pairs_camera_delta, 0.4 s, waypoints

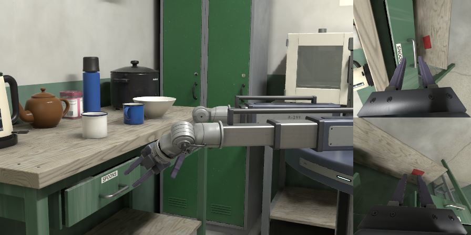R -11 206 1480, -41 90 13, 3 15 -99, 28. L -134 181 1208, -63 56 54, 59 80 -14, 33. Camera 1122, 1 -99 -15

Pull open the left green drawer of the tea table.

R: position x=+0 y=+25 z=+4 rotation rx=+0.0 ry=-0.2 rz=+1.0 | L: position x=+0 y=+24 z=+3 rotation rx=+0.6 ry=-0.1 rz=+0.8
